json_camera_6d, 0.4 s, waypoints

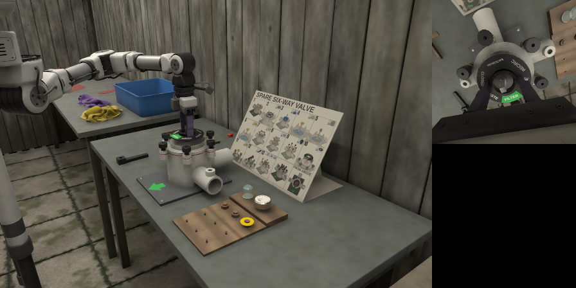R -99 -48 1119, 3 93 37, 40 32 -86, 56. Base. Camera 1310, -3 -93 -37
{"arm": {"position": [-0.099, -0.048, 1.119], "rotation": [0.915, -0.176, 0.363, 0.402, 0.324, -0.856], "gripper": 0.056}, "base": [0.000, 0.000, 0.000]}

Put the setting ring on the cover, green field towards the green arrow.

{"arm": {"position": [-0.098, -0.031, 1.126], "rotation": [0.915, -0.172, 0.365, 0.402, 0.318, -0.859], "gripper": 0.044}, "base": [0.000, 0.000, 0.000]}
